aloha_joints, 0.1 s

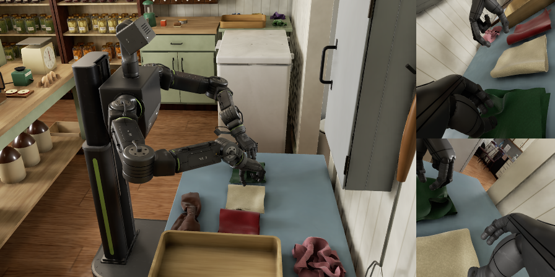R joints 80 69 -88 108 77 -43 11, 538 -254 852, 7 5 -100, 84 53 9, 45, tips 13 11 104, 20 68 105, 5 68 105, -8 34 55, -18 33 50. L joints 73 23 -87 102 45 -53 42, 514 -71 818, 10 -10 -99, -69 71 -14, 12, tips 13 -29 104, 20 -54 105, 5 -52 105, -8 -34 55, -18 -33 49. Torso joints 617. Base. Camera 561 -1469 1675, -13 87 -47, 99 13 -3
[1.269, 0.409, -1.519, 1.782, 0.785, -0.918, 0.740, 0.15, 0.013, -0.029, 0.104, 0.020, -0.054, 0.105, 0.005, -0.052, 0.105, -0.008, -0.034, 0.055, -0.018, -0.033, 0.049, 1.400, 1.200, -1.541, 1.888, 1.340, -0.743, 0.195, 0.55, 0.013, 0.011, 0.104, 0.020, 0.068, 0.105, 0.005, 0.068, 0.105, -0.008, 0.034, 0.055, -0.018, 0.033, 0.050, 0.617, 0.000, 0.000, 0.000]

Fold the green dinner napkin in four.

[1.217, 0.397, -1.516, 1.791, 0.660, -0.964, 0.859, 0.18, 0.013, -0.025, 0.104, 0.020, -0.053, 0.105, 0.005, -0.053, 0.105, -0.008, -0.034, 0.056, -0.017, -0.033, 0.050, 1.400, 1.199, -1.541, 1.888, 1.340, -0.743, 0.195, 0.55, 0.013, 0.011, 0.104, 0.020, 0.068, 0.105, 0.005, 0.068, 0.105, -0.008, 0.034, 0.055, -0.018, 0.033, 0.049, 0.617, 0.000, 0.000, 0.000]
